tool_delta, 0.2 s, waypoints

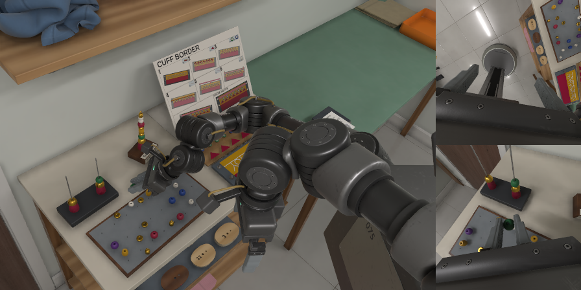R -135 941 693, -70 71 5, 8 1 100, 21. L 121 614 360, 0 100 0, -9 0 100, 110. Base. Camera 1060, 9 73 68, 99 -12 0

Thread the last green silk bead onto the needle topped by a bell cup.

R550484507500500500494 L500500500 B500500500
